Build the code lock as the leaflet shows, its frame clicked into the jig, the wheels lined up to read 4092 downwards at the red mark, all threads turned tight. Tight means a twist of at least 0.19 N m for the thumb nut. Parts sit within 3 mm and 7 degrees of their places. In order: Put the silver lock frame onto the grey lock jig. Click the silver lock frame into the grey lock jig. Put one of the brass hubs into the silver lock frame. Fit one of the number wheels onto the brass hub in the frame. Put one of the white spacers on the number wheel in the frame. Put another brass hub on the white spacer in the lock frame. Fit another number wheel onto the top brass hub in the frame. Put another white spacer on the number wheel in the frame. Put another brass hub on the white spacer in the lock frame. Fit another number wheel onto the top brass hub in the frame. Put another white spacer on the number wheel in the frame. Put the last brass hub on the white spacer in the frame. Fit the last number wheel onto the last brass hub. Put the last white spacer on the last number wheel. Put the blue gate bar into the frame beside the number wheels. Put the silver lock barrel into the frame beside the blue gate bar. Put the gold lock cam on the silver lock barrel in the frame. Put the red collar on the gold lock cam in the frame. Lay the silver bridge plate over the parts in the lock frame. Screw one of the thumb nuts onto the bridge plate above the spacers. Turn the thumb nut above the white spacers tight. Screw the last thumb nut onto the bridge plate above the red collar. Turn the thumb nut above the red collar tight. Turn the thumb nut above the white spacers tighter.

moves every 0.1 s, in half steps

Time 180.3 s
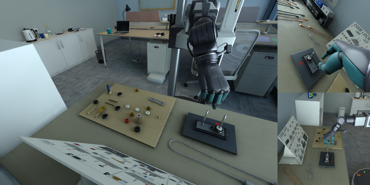C536 R560578333508600501505500400002t515532621i516562622m506536585r491531577l482532569e559526383

R392540558500470500500t499497501i499505501m500501502r500500501l500501502
R392540558500468500500
R392540558502468500500t500497501
R392540558502470500500
R392538558502470500500
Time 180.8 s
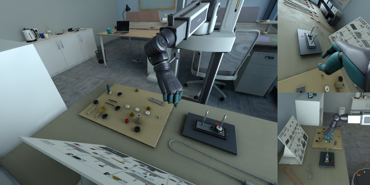C536 R528590351509600503537499407007t515529622i515566623m506537587r491531578l482532570e528535393

R392540558502470500500
R402538554502472502500
R419534544502476502500
R448532526502484502500
R477530510
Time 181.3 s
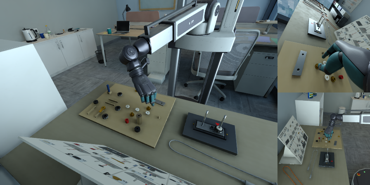C536 R508599362508600504555499417008t515529622i515566623m506537587r491531578l482532570e503544398

R494520502502498500500
hold
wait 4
R500500498
hold
hold
